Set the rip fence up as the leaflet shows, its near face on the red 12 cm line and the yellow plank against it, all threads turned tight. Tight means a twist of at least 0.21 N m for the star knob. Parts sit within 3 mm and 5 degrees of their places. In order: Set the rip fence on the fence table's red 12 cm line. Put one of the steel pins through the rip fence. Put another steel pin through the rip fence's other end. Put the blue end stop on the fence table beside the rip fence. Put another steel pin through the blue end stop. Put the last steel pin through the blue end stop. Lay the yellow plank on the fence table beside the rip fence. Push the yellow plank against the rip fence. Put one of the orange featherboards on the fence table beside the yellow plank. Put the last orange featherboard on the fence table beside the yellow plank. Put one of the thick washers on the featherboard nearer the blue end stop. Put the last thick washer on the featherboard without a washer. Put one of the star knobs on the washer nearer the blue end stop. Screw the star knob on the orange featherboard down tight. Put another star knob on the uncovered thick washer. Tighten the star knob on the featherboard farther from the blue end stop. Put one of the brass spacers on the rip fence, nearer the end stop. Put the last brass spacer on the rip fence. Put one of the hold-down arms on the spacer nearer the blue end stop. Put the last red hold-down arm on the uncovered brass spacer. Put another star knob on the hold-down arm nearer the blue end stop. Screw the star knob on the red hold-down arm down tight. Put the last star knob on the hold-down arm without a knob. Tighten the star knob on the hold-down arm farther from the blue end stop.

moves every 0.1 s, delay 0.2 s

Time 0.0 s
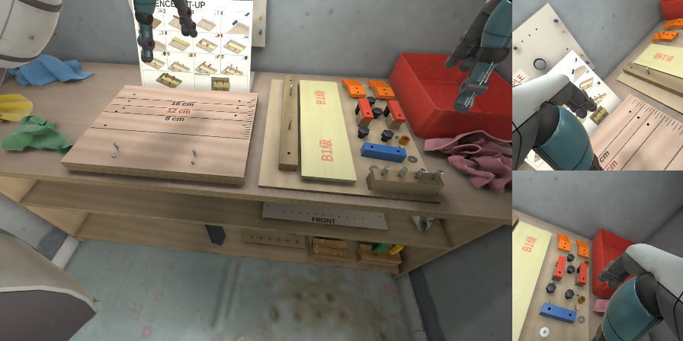C551 R585549339500600500544500590119t521486652i530630654m506630655e651533238 L452551383500600500456499410119t521514652i530370654m506370654e361568320 E526552

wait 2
R500501500 L500501500
Re500497498 Le498497497
Re500494496 Le497495494
R500500500e500492496 Le497493493
Re500493495 L500502500e497493492
R500503500e500491495 Le497492492
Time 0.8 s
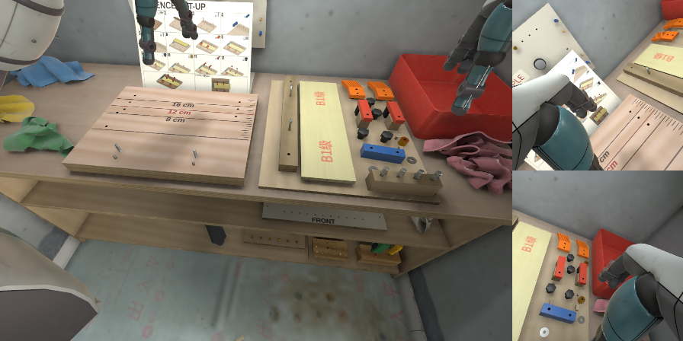C552 R585551339500600500544500590119t521486652i530630654m506630655e651533237 L452554384500600500456499410119t521514652i530370654m506370654e361569319 E526552

Re500489494 Le497491491
Re499489494 Le497491490
Re499487493 L500501500e497489489
Re499487493 Le497489489
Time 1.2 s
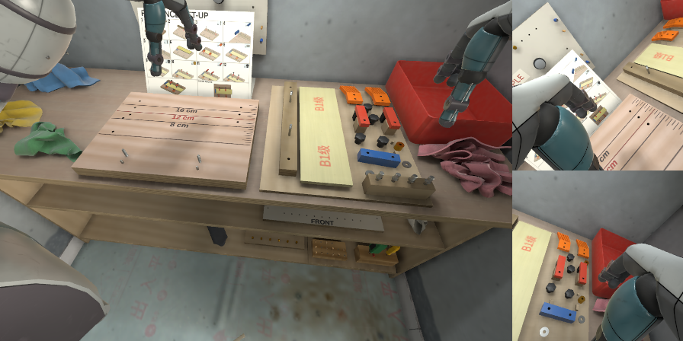C551 R586559341500600500544500590119t521486652i530630654m506630655e652537237 L453561386499600499456499410119t521514652i530370654m506370654e360573317 E526552

Re498487493 Le498489489
Re498486492 Le498489489
Re497484492 Le498488489
R501502500e497485492 Le499489489
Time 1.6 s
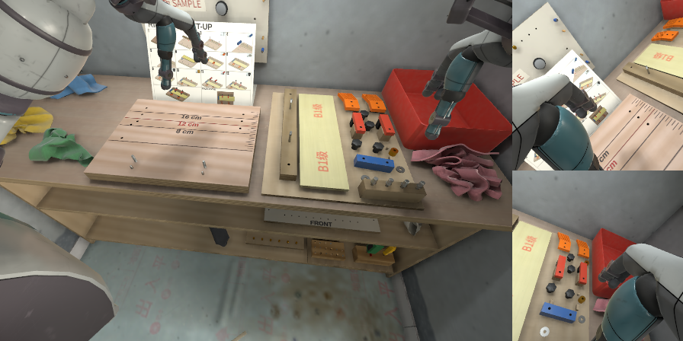C551 R587568343500600500544500590119t521486652i530630654m506630655e653540237 L454570388500600499456499410119t521514652i530370654m506370654e360577315 E526552

Re496484492 Le499488489
R500500500e496483492 L500500499e499488489
R500499500e495483492 L500499500e500488489
Re495484492 Le501490490
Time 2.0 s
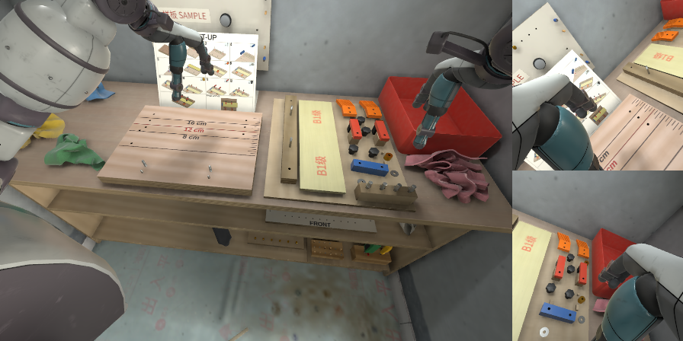C551 R590580349500600499544500590119t521486652i530630654m506630655e654545238 L457582393500600499456499410119t521514652i530370654m506370654e362584316 E526552

R500499500e496487494 L500500500e501492492
Re497492496 L500500499e500495495
R500499500 L500498500e500496498
R500498500
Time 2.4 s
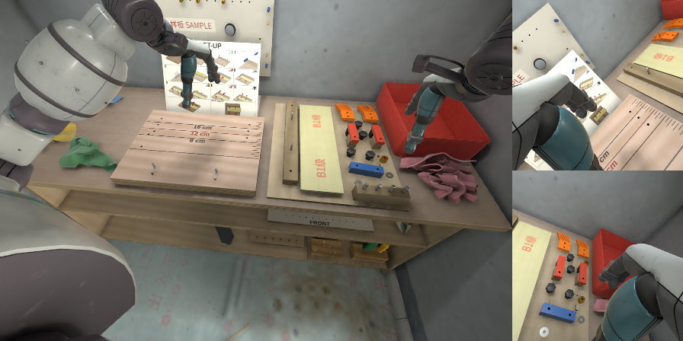C551 R593589354500600500544500590119t521486652i530630654m506630655e655547241 L460591399500600499456499410119t521514652i530370654m506370654e365589317 E526552

hold
L500499500
hold
hold
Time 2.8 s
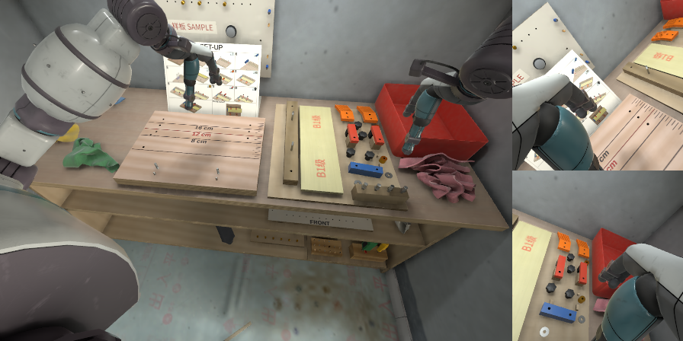C551 R593591355500600499544501590119t521486652i530630654m506630655e655548242 L460593400499600499456499410119t521514652i530370654m506370654e365590318 E526552

hold
R500499500 B502500504
B507500514
B513501527
B520502540
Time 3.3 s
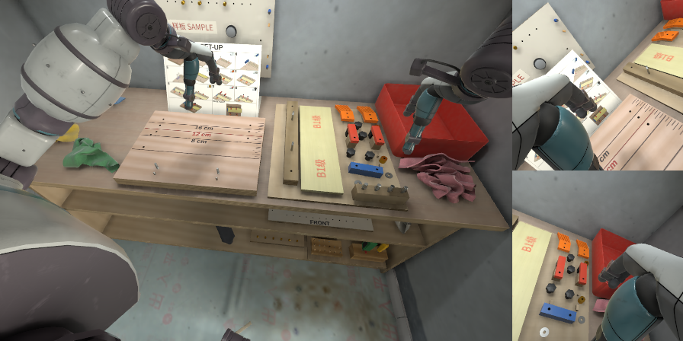C551 R593590355500600500544500590119t521486652i530630654m506630655e655548242 L460593400500600500456499410119t521514652i530370654m506370654e365589318 E526552

B526503551
B530504561
B533504568
B536504573
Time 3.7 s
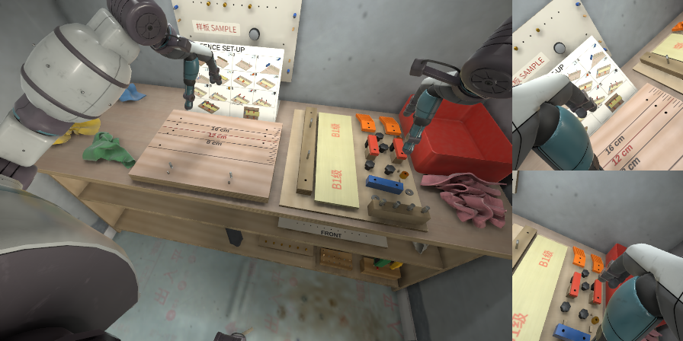C551 R593590355500600500544500590119t521486652i530630654m506630655e655548242 L460592400499600500456500410119t521514652i530370654m506370654e365589318 E526552

B537504576
B537505577
B537505575
B535505570
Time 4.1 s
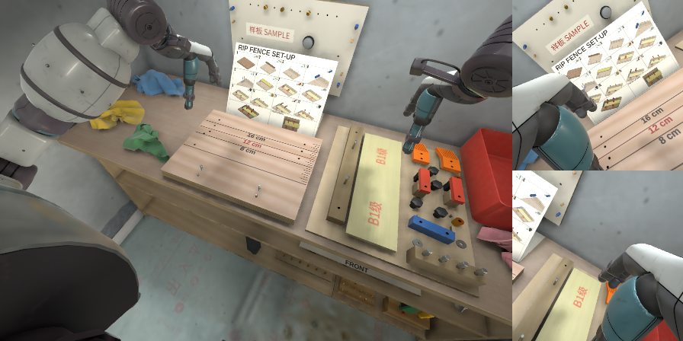C551 R593590355500600500544500590119t521486652i530630654m506630655e654548242 L460592400500600500456500410119t521514652i530370654m506370654e365589318 E526552

B531504564
B527503556
B522502546
B517501534
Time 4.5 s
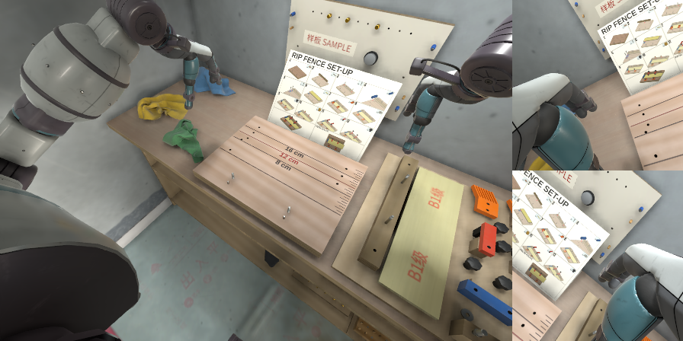C552 R593590355500600499544501590119t521486652i530630654m506630655e654547241 L460593400500600499456499410119t521514652i530370654m506370654e365589317 E526552

B511501521
B504500509
hold
hold
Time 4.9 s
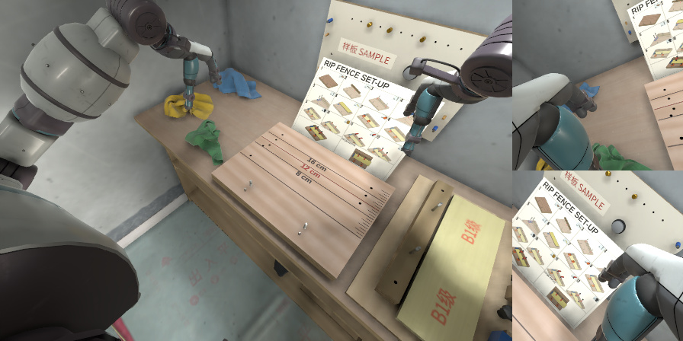C552 R593590355500600499544501590119t521486652i530630654m506630655e655547241 L460593400500600499456499410119t521514652i530370654m506370654e365589317 E526552

hold
hold
hold
hold
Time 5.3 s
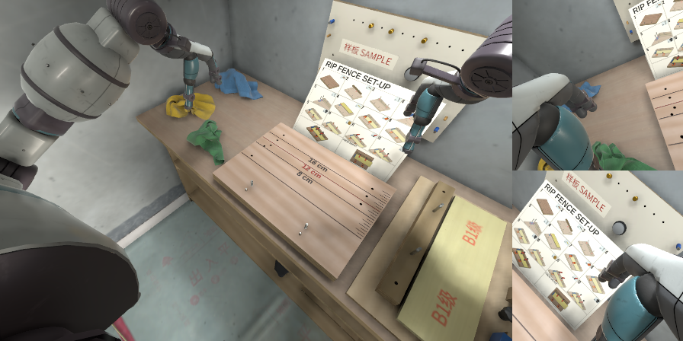C551 R593590355500600500544500590119t521486652i530630654m506630655e655548242 L460592400500600500456500410119t521514652i530370654m506370654e365589318 E526552

hold
hold
hold
E498500
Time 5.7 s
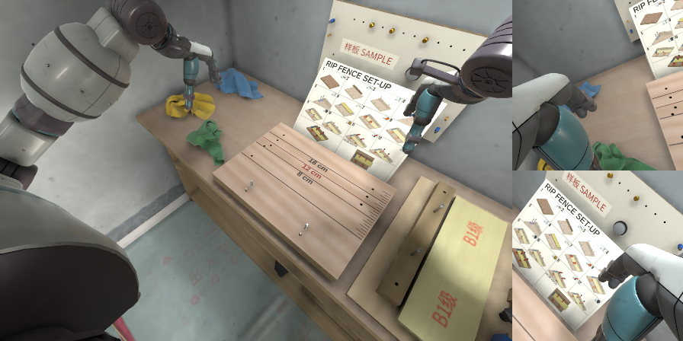C552 R593590355500600500544500590119t521486652i530630654m506630655e655548241 L460593400500600499456499410119t521514652i530370654m506370654e365589317 E526552

E483501
E454502
E420503
E389504
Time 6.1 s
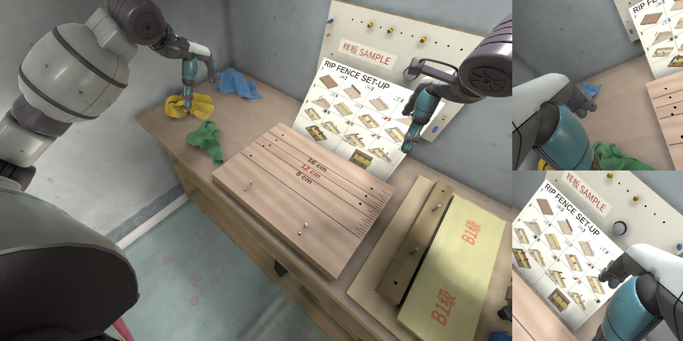C552 R591590357500600500542500591119t521486652i530630654m506630655e654548244 L458592399500600500457499409119t521514652i530370654m506370654e364589315 E525552

E369505
E364506
E375505
E400504
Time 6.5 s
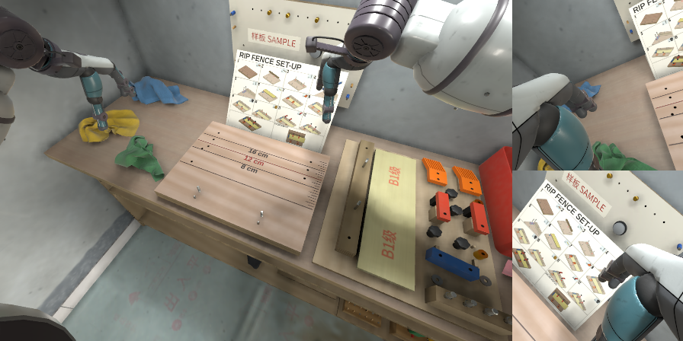C552 R545590380500600500511500599119t521486652i530630654m506630655e642547294 L405592376500600499489499401119t521514652i530370654m506370654e344589267 E506552

E436502
hold
hold
hold
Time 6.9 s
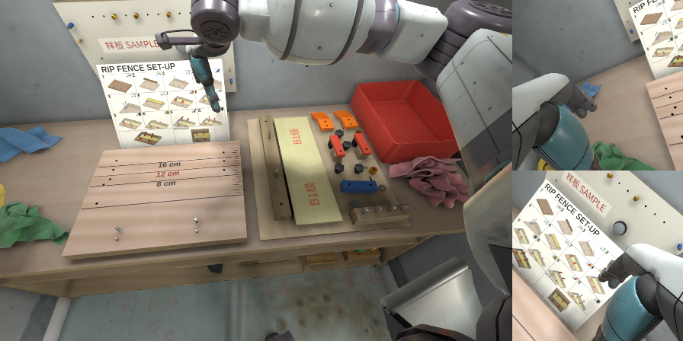C553 R462589383500600500458500591119t521486652i530630654m506630655e590547359 L344592307500600499542499409119t521514652i530370654m506370654e349589182 E475554

hold
hold
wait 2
Re501490500
Re502479501
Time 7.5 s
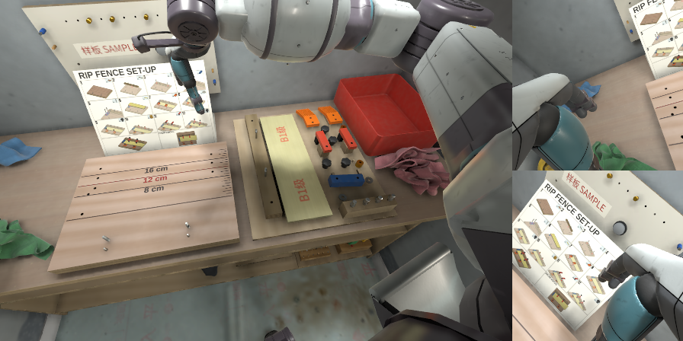C554 R456589381500600500454500589119t521486652i530630654m506630655e584547363 L341592300500600499546499411119t521514652i530370654m506370654e351589175 E473554

Re502472500
Re501472500
Re501471499
R500501500e500473499
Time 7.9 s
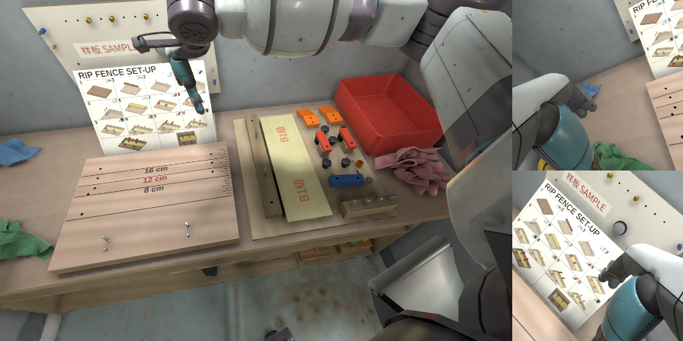C554 R456589381500600500454500589119t521486652i530630654m506630655e585540363 L341592300500600499546499411119t521514652i530370654m506370654e351589175 E473554

Re499471498
Re498471497
Re498471497
Re497472497
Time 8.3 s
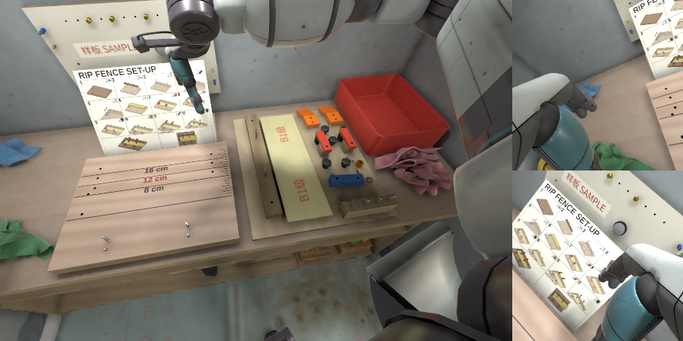C554 R456589381500600500454500589119t521486652i530630654m506630655e585527363 L341592300500600499546499411119t521514652i530370654m506370654e351589175 E473554

Re496472496
R499498500e495470495
Re494469494
R500502499e493473495
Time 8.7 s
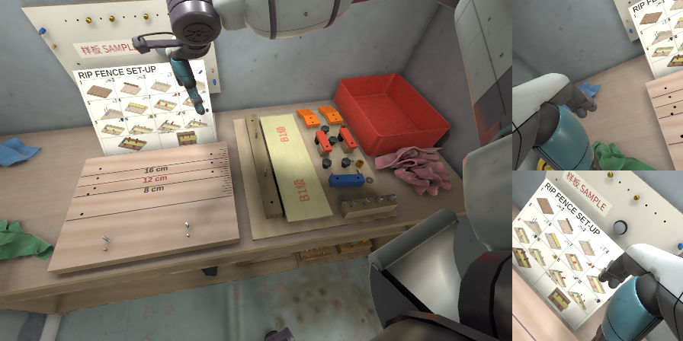C554 R456590381500600500454500589119t521486652i530630654m506630655e583515361 L341592300500600499546499411119t521514652i530370654m506370654e351589175 E473554

Re492469493
Re491471493
Re491468491
Re490470491
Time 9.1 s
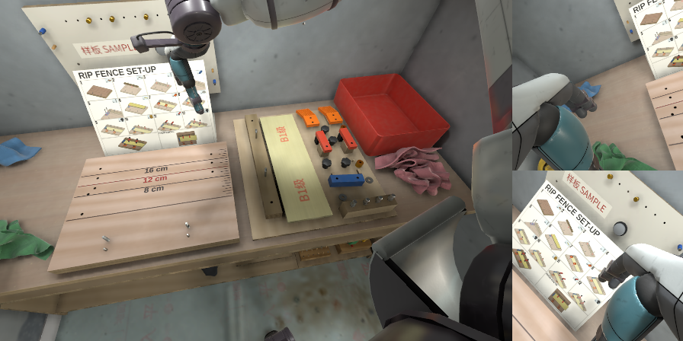C554 R456590381500600500454501589119t521486652i530630654m506630655e580502359 L341592300500600499546499411119t521514652i530370654m506370654e351589175 E473554

Re492479493
hold
hold
hold
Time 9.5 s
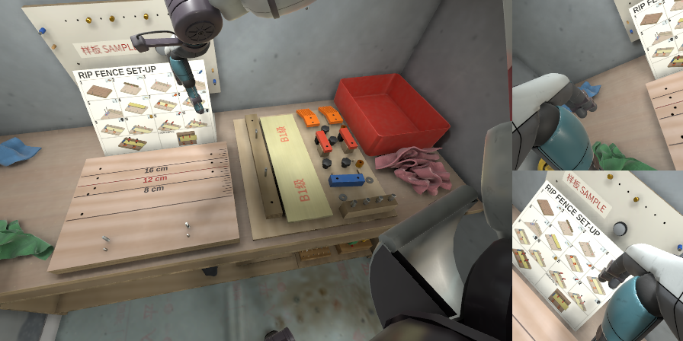C554 R456589381500600500454500589119t521486652i530630654m506630655e577491355 L341591300500600499546499411119t521514652i530370654m506370654e351588175 E473554

hold
hold
R507496500500495500500t500503501i500497501m500497500e518509500 L497499499502506501500
R516494501501488500500t500506501i500493501m500493500e535520499 L493498498503513501500
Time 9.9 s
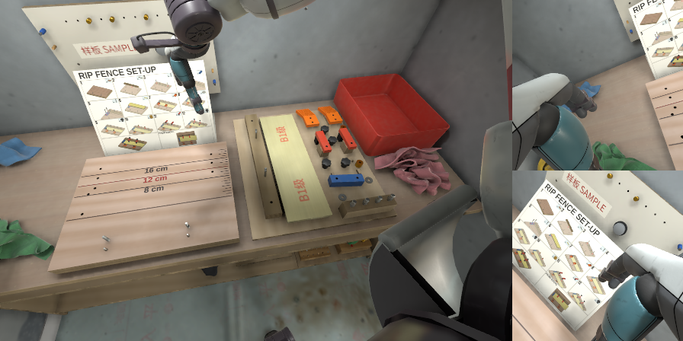C554 R456590381500600500454501589119t521486652i530630654m506630655e576491355 L341592300500600499546499411119t521514652i530370654m506370654e351589175 E473554

R528499501500480501500t500509501i500491501m500490500e552532496 L490500497505521502500
R536505502500474501500t500510500i500491500m500489500e561537491 L487501497508527502500
R541515502499471500500t500505500i500494500m500496500e559534487 L486507496508529501500
R539517502499471500500t500510501i500494501m500497500e550526484 L484507497508528501500
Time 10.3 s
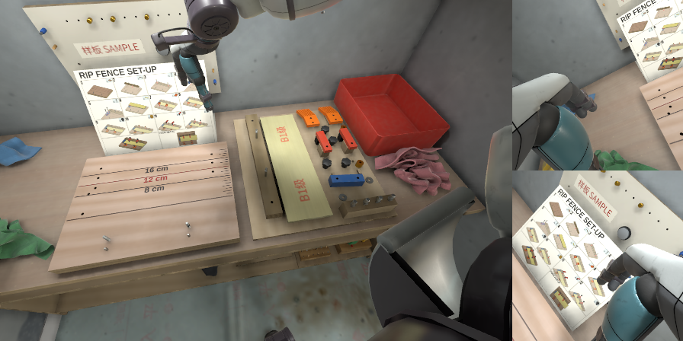C554 R462588381500600501439500580109t522493653i530622655m506623654e589498355 L339591300499600504529504404119t521514652i530370654m506370654e353588171 E473554

R534518503500473500500t500502500i500500499m500498500e540520484 L483508497507527500500e505512505
R532522502499474500500t500503500i500498499m500495500 L484509498507525499500
R532526502499475500500t500511500i500494500e530531489 L486510498506524498500
R532530502499476500500t500501500i500499500m500499500e526536491 L487509498505524498500
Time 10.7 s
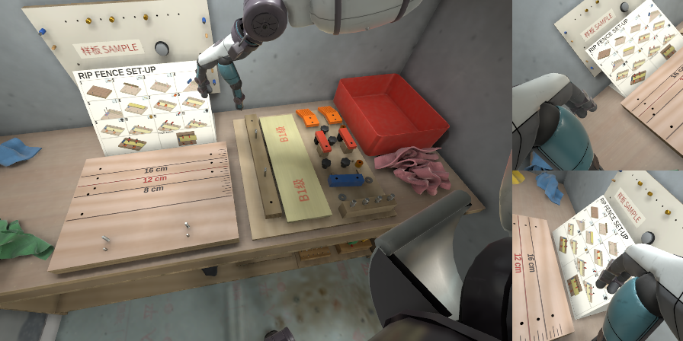C554 R478594382500600501412500548093t522503654i530615655m506617654e610510349 L332594299502599516487516402119t521514652i530370654m506370654e355593169 E473554

R533534502499476500500m500499500e520532492 L487508499505524498500
R532542502499477500500i500502500e513529495 L485510499505525497500
R530551502499477500500e507527498 L484513499504526496500
R524557501499481499500e501526502 L486516499503523496500
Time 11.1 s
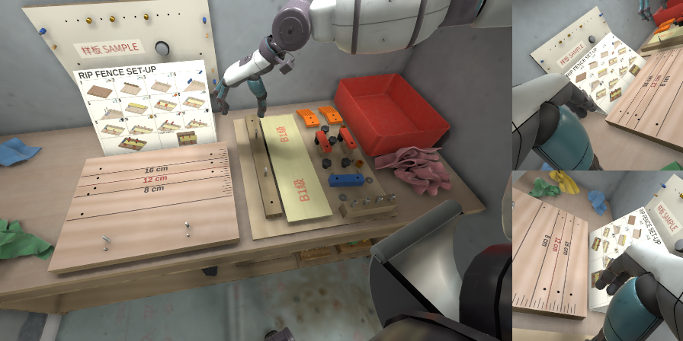C554 R492607382500600500401500513088t522505654i530613655m506614654e621523344 L327598298512597523454526415119t521514652i530370654m506370654e355596177 E473554

R515551503500487500500e496520504 L490511501502517498500
R510544500500493500500e494516505 L495509500500510499500
R505531499500497500500e495511504
R502516499e496506503
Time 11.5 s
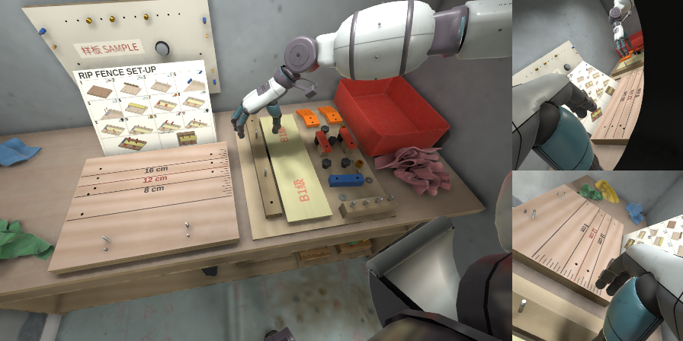C554 R502629383500600499401500485090t522503654i530613655m506613654e622534344 L322603298525594524431534436119t521514652i530370654m506370654e353596190 E473554

R500506499
L500501499
hold
hold
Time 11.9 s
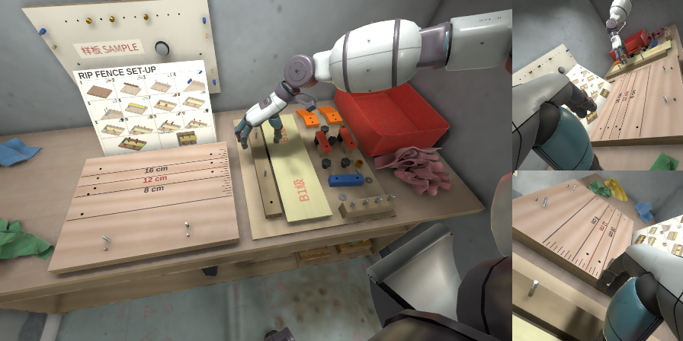C554 R503638383500600499402500483090t522503654i530613655m506613654e621537346 L321603298526594523429534438119t521514652i530370654m506370654e352596192 E473554

hold
R498507496
R496515492
R496521492
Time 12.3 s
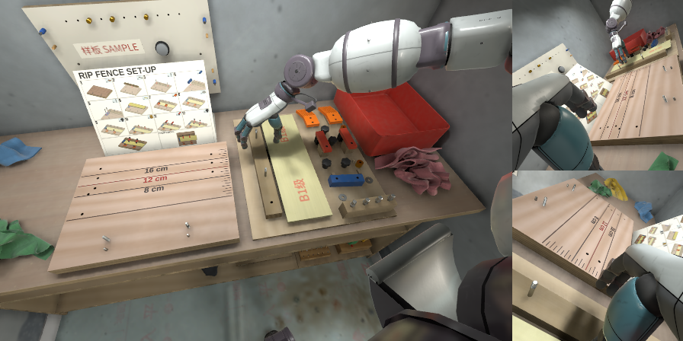C554 R503638383500600499401500483090t522503654i530613655m506613654e621537346 L321604298526594522429534438119t521514652i530370654m506370654e352596192 E473554

R497523494
R498521497e493505505
R500517499
R500508500
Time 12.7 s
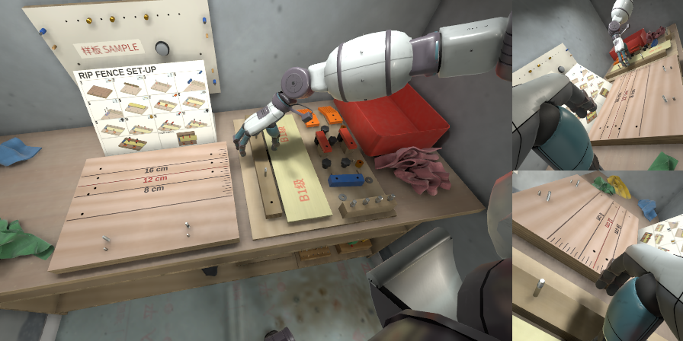C554 R502644380500600499401500483090t522503654i530613655m506613654e619540347 L321604298526594522429534438119t521514652i530370654m506370654e352596192 E473554

hold
R500500500
hold
hold
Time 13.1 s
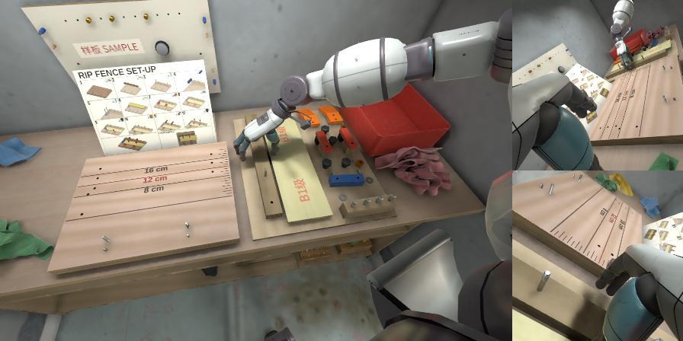C554 R502650379500600499401500483090t522503654i530613655m506613654e617541348 L321603297526594522429534438119t521514652i530370654m506370654e352596192 E473554

hold
R500501500
R500502500
R500504500
R500505500
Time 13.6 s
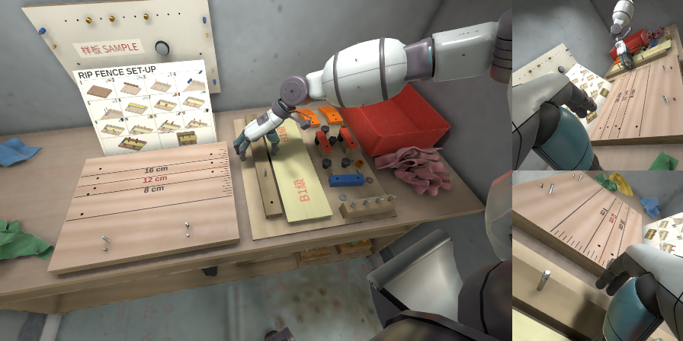C554 R502650379500600499401500483090t522503654i530613655m506613654e617541348 L322603297526594522429534438119t521514652i530370654m506370654e352596192 E473554

R500500500
hold
hold
hold
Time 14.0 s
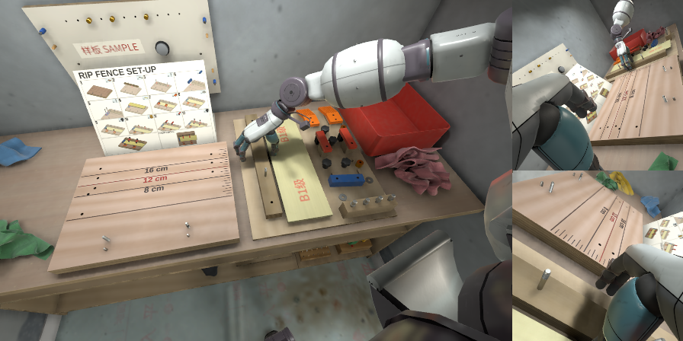C554 R502651379500600499401500483090t522503653i530613655m506613654e617541348 L321604297526594522429534438119t521514652i530370654m506370654e352596192 E473554

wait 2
Rt500499500
R499501500t500503500i500497500m500496500
R498502499t500507500i500493500m500493500
R497502499t500511500i500491500m500490500
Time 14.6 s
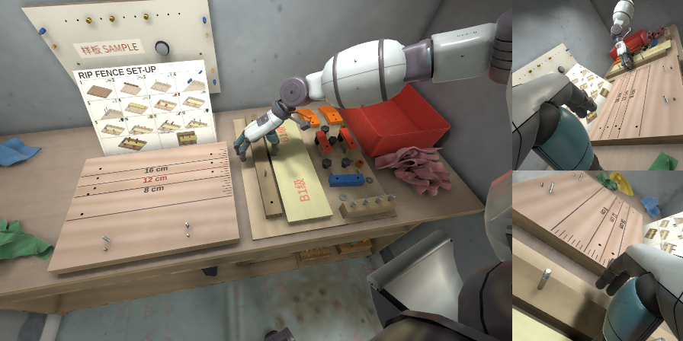C554 R502651379500600499401500483090t522503653i530613655m506613654e617542348 L322603297526594522429534438119t521514652i530370654m506370654e352596192 E473554

R497502499t500511500i500496500m500495500
R496502499t500505500i500496500m500495500
R496503499t500505500i500496500
R497502499t500505500m500498500
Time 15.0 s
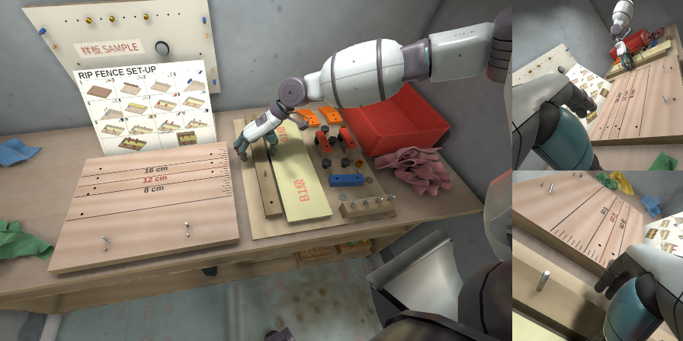C554 R501651379501600500401500483076t521508653i530605655m506604655e616541349 L321603297526594522429534438119t521514652i530370654m506370654e352596192 E473554

R497502499
R496502499t500506500
R496502499t500502500
Rt501509500i500496499m500498499
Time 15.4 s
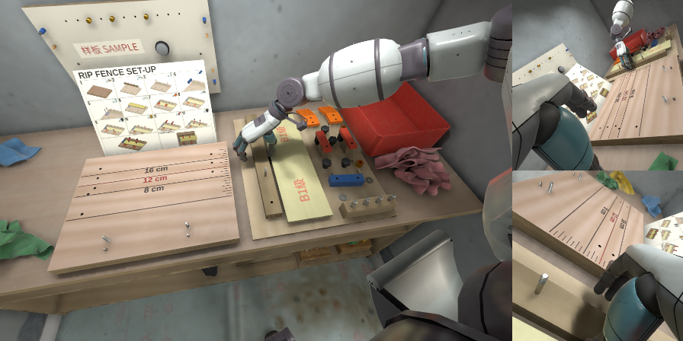C554 R500651379501600500401501483073t521508653i530601655m506601655e615541349 L321604297526594522429534438119t521514652i530370654m506370654e352596192 E473554

Rt501518500i500490499m500495499
Rt501521499i500490499m500494499
Rt501515500i500495500m500497500
R499502500t500499500i500506501m500501501
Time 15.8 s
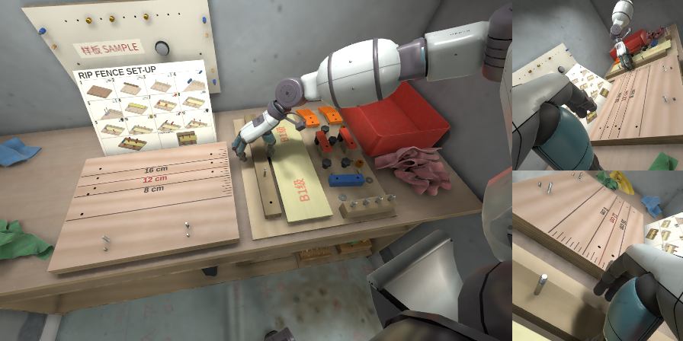C554 R499651379501600500401501483071t521508653i530599654m506600654e615541350 L321603297526594522429534438119t521514652i530370654m506370654e352596192 E473554

R499507500i500507501
R500513500t500497500i500499500m500499500
R501511500i500493500m500495500
R502505501t500501500i500490500m500491500
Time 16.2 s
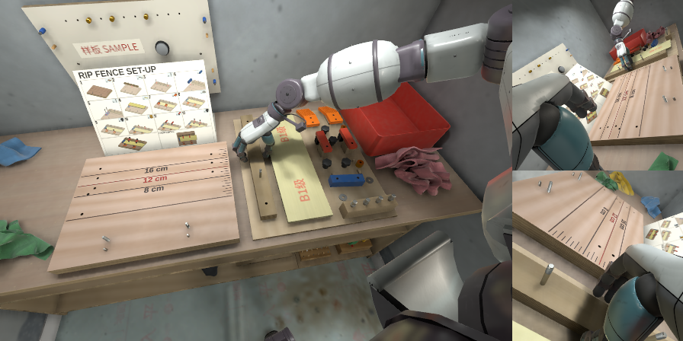C554 R499653378500600500401500483058t521519653i530597655m506597654e615542350 L321603297526594522429534438119t521514652i530370654m506370654e352596192 E473554

Ri500495500m500496500
R502501500i500501500m500495500
Rt500504500i500497500m500499500
Rt501514498i500491498m500497499
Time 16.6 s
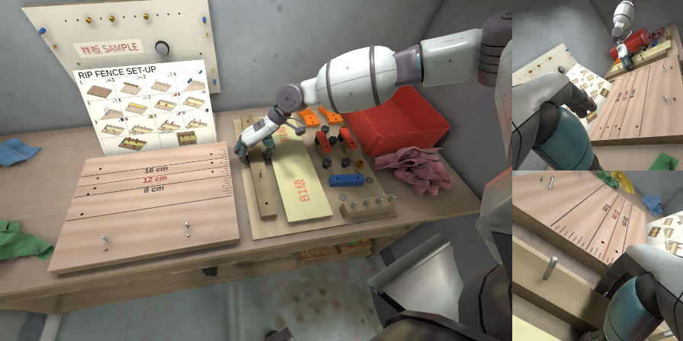C554 R499655378500600499401500483051t521519653i530590655m506591654e614544350 L321603297526594522429534438119t521514652i530370654m506370654e352596192 E473554

Rt502524496i500484497m500494498
Rt502529493i500481495m500491497
R500498500
R499488500t502530493i499479494m500489497
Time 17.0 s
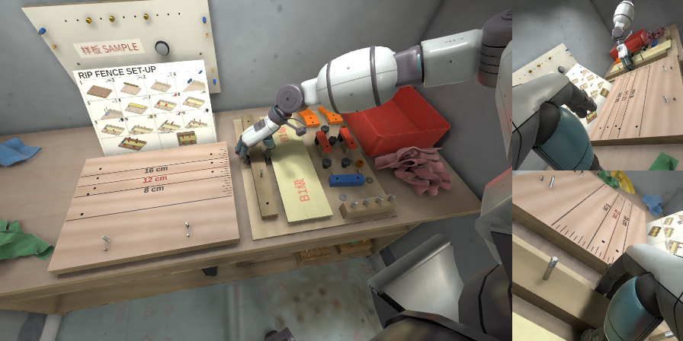C554 R500656378500600499401500483045t522523653i530588655m506589654e614544350 L321603297526594522429534438119t521514652i530370654m506370654e352596192 E473554

R499476500i499478494e504487498
R498470500
R495471498500503500500
R483476496500509500500
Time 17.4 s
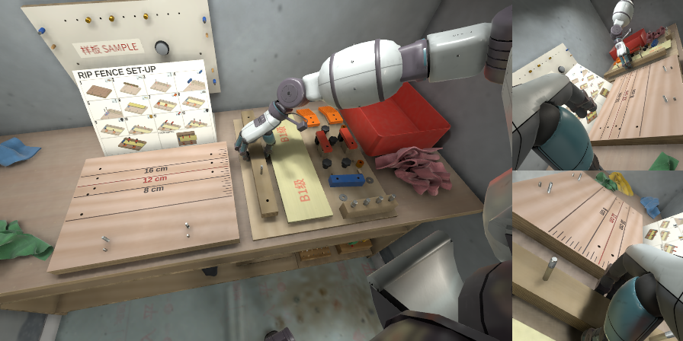C554 R500649378500600500401500483044t521523653i529587654m506588654e616542349 L322603297526594522429534438119t521514652i530370654m506370654e352596192 E473554

R470481495500516500500i500480495e483477510
R464487495500518499500
R465490495500517499500t502529494m501491498e475480513
R468493494500516500500e480495510
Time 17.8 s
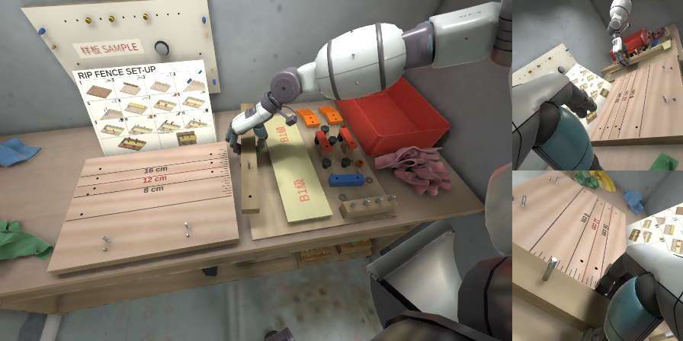C554 R492641377500600500400500496044t521523653i529587654m506588654e613534350 L321603297526594522429534438119t521514652i530370654m506370654e352596192 E473554

R470494493500516500500t502528494i500481495e485509508
R467496492500518500500t502526494i500482495e486526508
R463495494501521501500t502525494m500491497e484535508
R458497494501523501500t502525495i499483496
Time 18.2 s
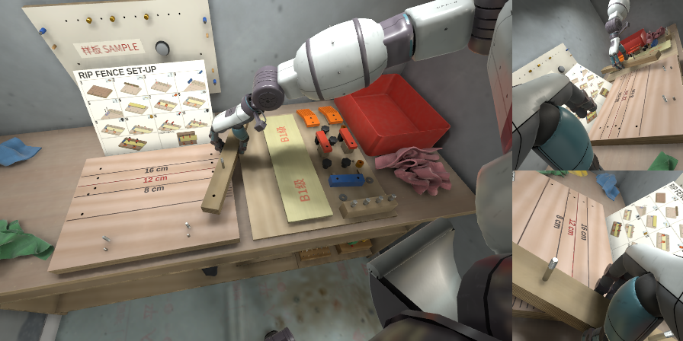C554 R477638375501600499403502523044t521523653i530587655m506588655e604531355 L321604297526594522429534438119t521514652i530370654m506370654e352596192 E473554

R450497493501526501500t502524495
R444497491501529500500t502525495
R442499489501530500500m500492498e433523517
R442501489501530500500e426520514
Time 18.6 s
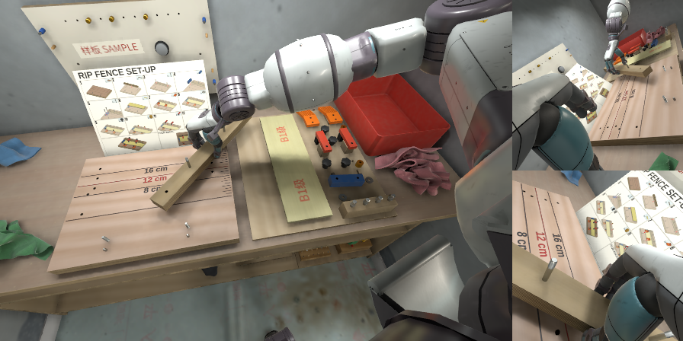C554 R457637372500600499417501556044t521523653i530587655m506588654e592544360 L321603297526594522429534438119t521514652i530370654m506370654e352596192 E473554

R442503490501531500500e421520509
R443505490501530500500e418521503
R447508490501528500500e421521497
R454512490500525500500t502524495i500484496e429520492
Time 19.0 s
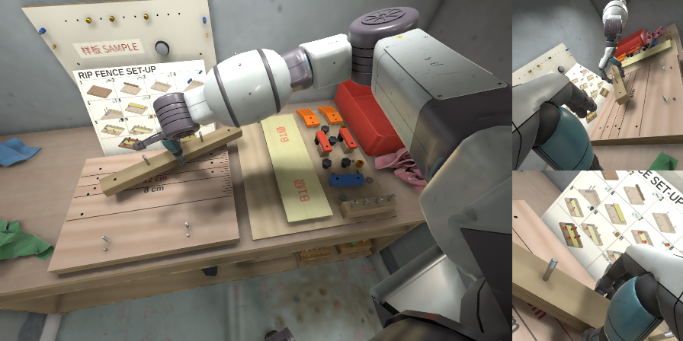C554 R433638368500600499450501587044t521523653i529587655m506588655e562553366 L321604297526594522429534438119t521514652i530370654m506370654e352596192 E473554

R467513493501518499500e448517491
R480513496501511499500e467513492
R492510498e485509496
R499505499e496504499
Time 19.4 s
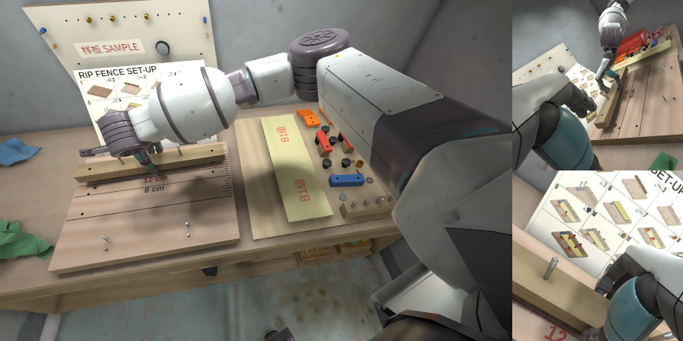C554 R416643365500600499480501598044t522523653i530588655m506588655e533561364 L322604297526594522429534438119t521514652i530370654m506370654e353596192 E473554

R502502500e501502500
Re501500500
hold
hold
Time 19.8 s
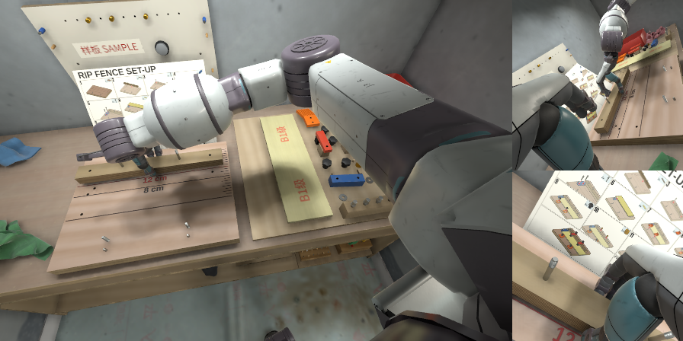C554 R414646364500600500482500598044t522523653i530587655m506588655e529564363 L322603297526594522429534438119t521514652i530370654m506370654e352596192 E473554

hold
hold
R500500500
R500502500
R500504499500501500500
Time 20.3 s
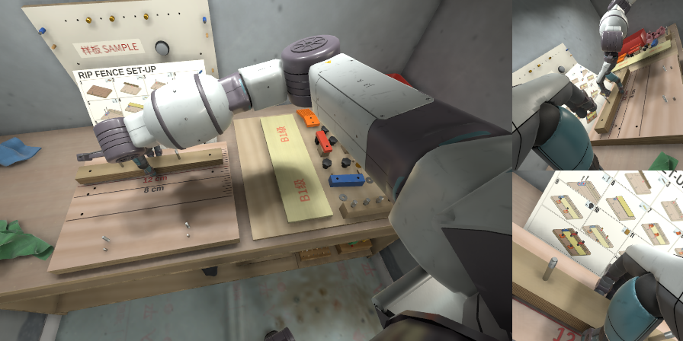C554 R414646364500600500482500598044t522523653i530588655m506588655e529564363 L322603297526594522429534438119t521514652i530370654m506370654e353596192 E473554

R500504499
R500504500
R500503500
R500502499
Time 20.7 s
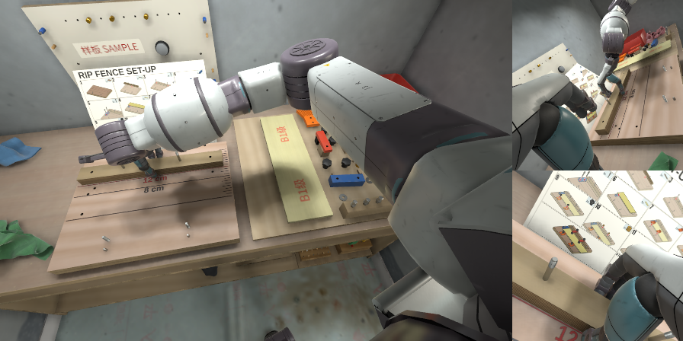C554 R414648364500600500483500599044t522523653i530587655m506588655e529565362 L322604297526594522429534438119t521514652i530370654m506370654e353596192 E473554

R500501499
hold
hold
R500499500
hold
